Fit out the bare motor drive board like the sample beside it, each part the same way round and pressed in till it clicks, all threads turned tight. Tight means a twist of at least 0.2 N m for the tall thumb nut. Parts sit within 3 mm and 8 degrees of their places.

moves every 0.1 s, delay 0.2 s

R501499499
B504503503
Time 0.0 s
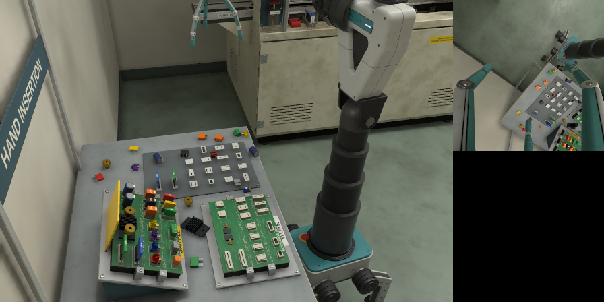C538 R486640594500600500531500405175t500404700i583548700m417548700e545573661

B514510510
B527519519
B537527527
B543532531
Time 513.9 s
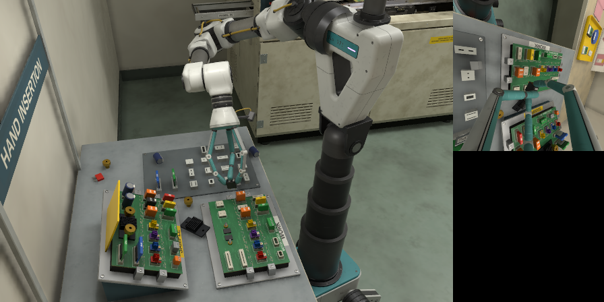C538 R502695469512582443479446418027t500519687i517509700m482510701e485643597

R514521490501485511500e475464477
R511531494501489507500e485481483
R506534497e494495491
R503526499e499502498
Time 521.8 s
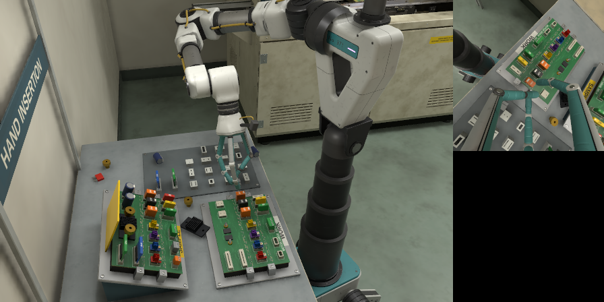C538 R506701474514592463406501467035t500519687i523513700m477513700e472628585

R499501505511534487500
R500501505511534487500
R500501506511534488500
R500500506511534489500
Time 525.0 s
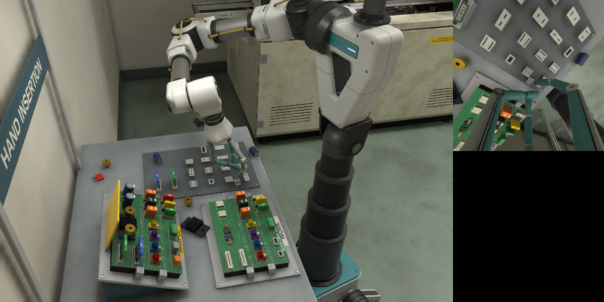C538 R502707492525597506592474530035t500519687i523513700m477513700e469634575

R502507500
hold
hold
hold
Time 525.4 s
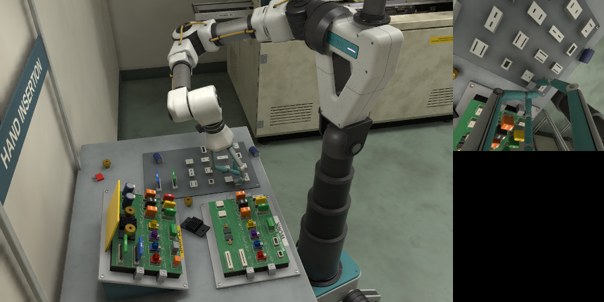C538 R502713492525597507593474525035t500519687i523513700m477513700e470636574

Rt500502499
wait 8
R502504499500501500500
R502509500
R503514500
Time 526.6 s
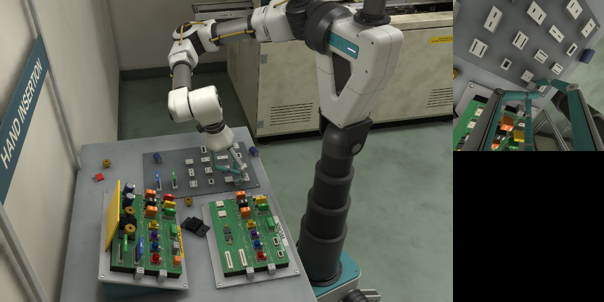C538 R502713493525597507593474525037t500521686i523513700m477513700e470636574

R503515501500501499500
R503513500
R502510500
hold
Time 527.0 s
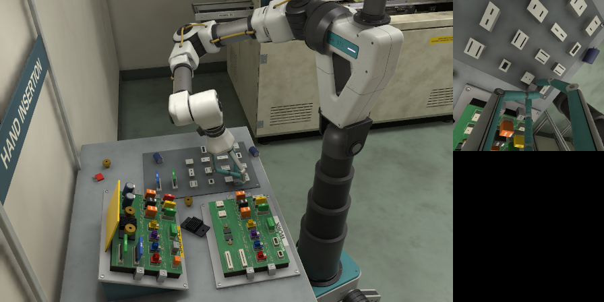C538 R503716493525597507594474524037t500521686i523513700m477513700e470638575

hold
hold
hold
Ri494496500m506496500
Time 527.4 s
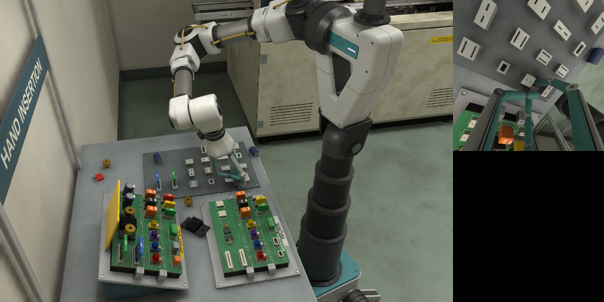C538 R503720493526596506593473523037t500521686i523513700m477513700e471639575

hold
Ri493496500m506496500
Ri495497499m505497500
Ri493496499m507497499
Ri491496498m509497498
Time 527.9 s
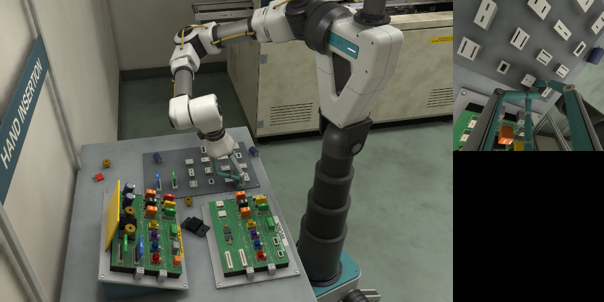C538 R503720493526596506593473523028t500521686i517510700m482509700e471639575

Ri490496497m511497497
Ri489496497m512497497
Ri489497497m512498497
Ri488497497
Ri488498497m513499497
hold
